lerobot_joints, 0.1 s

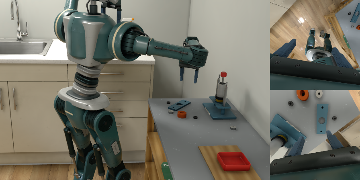R joints 75 52 -80 97 -100 90 27, 479 -270 984, 0 -1 -100, -30 95 -1, 68. L joints 131 41 -82 123 -45 100 -92, 259 127 1270, 0 0 -100, 0 -100 0, 110. Torso joints 472. Base. Camera -1093 -1340 1626, 68 64 -36, 69 -72 4
{"right_j1.pos": 75.4, "right_j2.pos": 52.3, "right_j3.pos": -80.2, "right_j4.pos": 97.1, "right_j5.pos": -99.5, "right_j6.pos": 89.7, "right_j7.pos": 26.5, "right_grip.pos": 62, "left_j1.pos": 131.0, "left_j2.pos": 41.3, "left_j3.pos": -82.4, "left_j4.pos": 122.6, "left_j5.pos": -44.7, "left_j6.pos": 100.3, "left_j7.pos": -92.1, "left_grip.pos": 100, "t1.pos": 471.9, "forward.pos": 0.0, "left.pos": 0.0, "turn_left.pos": 0.0}

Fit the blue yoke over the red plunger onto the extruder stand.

{"right_j1.pos": 70.7, "right_j2.pos": 50.3, "right_j3.pos": -81.8, "right_j4.pos": 98.2, "right_j5.pos": -103.5, "right_j6.pos": 85.3, "right_j7.pos": 36.9, "right_grip.pos": 62, "left_j1.pos": 131.0, "left_j2.pos": 41.2, "left_j3.pos": -82.4, "left_j4.pos": 122.6, "left_j5.pos": -44.7, "left_j6.pos": 100.3, "left_j7.pos": -92.1, "left_grip.pos": 100, "t1.pos": 471.8, "forward.pos": 0.0, "left.pos": 0.0, "turn_left.pos": 0.0}
